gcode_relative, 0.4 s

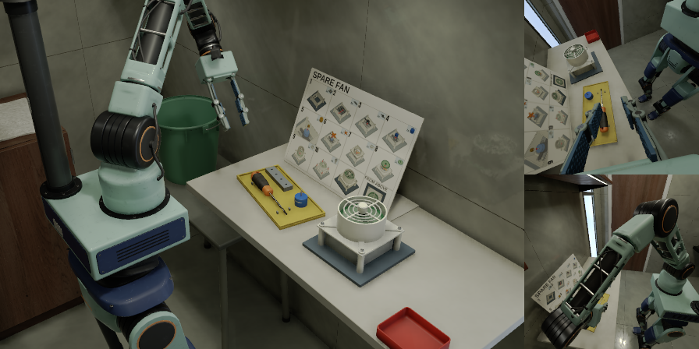R 415 179 231, -10 -66 -75, -99 15 0, 44. Base. Camera -381 -992 955, 51 67 -54, 80 -61 0

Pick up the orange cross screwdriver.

G91 G1 X40.2 Y-11.0 Z-83.0 A0.0 B0.1 C-2.0 S44.1
